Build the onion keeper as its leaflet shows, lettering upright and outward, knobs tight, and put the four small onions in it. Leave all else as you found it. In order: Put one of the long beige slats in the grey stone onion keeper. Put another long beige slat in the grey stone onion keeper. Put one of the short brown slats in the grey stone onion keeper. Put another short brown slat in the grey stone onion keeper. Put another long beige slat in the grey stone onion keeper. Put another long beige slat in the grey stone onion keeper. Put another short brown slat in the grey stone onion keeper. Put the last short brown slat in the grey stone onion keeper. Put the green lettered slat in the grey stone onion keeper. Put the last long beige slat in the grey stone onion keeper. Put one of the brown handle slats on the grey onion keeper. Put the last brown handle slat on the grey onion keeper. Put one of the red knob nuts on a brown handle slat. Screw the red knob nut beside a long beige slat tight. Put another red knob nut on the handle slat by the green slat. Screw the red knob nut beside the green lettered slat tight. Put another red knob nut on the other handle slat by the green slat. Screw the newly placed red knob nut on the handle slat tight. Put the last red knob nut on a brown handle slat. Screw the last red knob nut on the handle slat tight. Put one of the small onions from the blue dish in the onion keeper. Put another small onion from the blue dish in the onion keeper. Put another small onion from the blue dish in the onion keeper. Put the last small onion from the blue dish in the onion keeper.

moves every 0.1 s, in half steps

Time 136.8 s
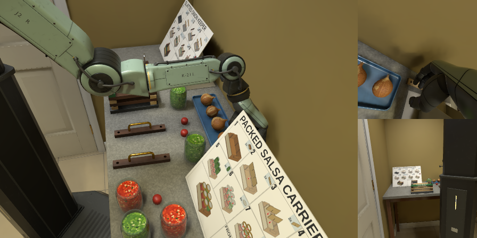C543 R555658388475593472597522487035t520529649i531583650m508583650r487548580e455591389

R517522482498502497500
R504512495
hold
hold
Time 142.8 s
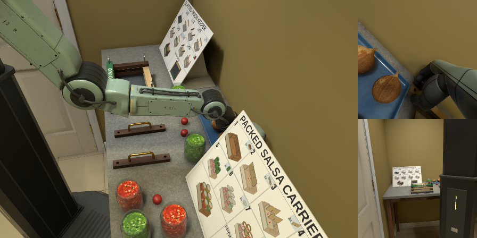C543 R562672392512597481597493525020t519536648i531575650m508575650r487550570e443598383

R500468500t502516496i499492498m499492497
R500464500t502515496r500501498
R500464500t502515496i498493498r500502499
R500474500m500494497
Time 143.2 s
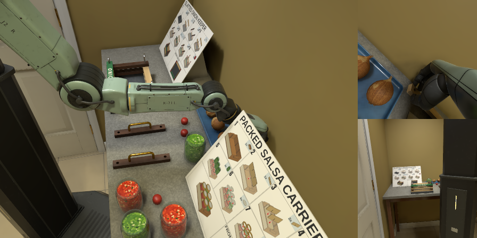C543 R562665392512597481597493525019t519536648i531576650m508573649r486552567e442599383

R500484500t502514496i499491497m500496499
R500492500
Rt502517495i499489496m500494498
hold
hold
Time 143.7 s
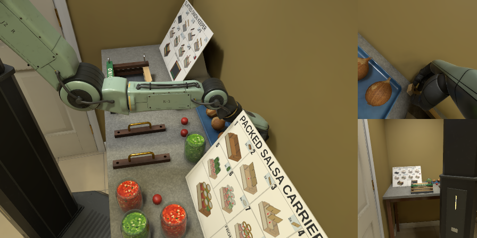C543 R562663392512597481597493525019t519536648i532575650m508573649r486552567e442599383

R499500506
R498500511
R495500518
R492502524
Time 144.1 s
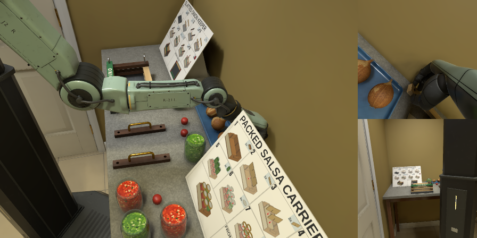C543 R561663394512597481597493525019t519536648i532575650m509573649r486552567e441599384

R493502529
R493502529
R493504526
R494506523
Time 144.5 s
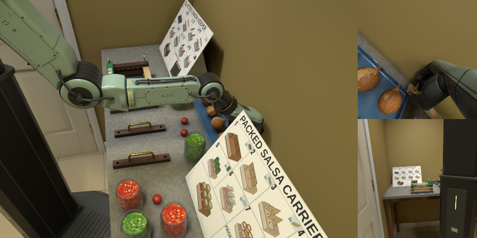C543 R560664400512597481597493525019t519536648i532575650m508573649r486552567e440600386

R495508518
R498510511
R500512507
R499510503
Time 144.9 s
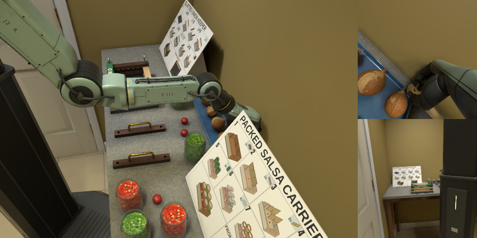C543 R559666403512597481597493525019t519536648i532575650m508573649r486552567e440600387

R500508500
R500506500t502514497i498491498m499496499
Rt501505499i499497499m500499499
Rt500499500i500500499m500501500
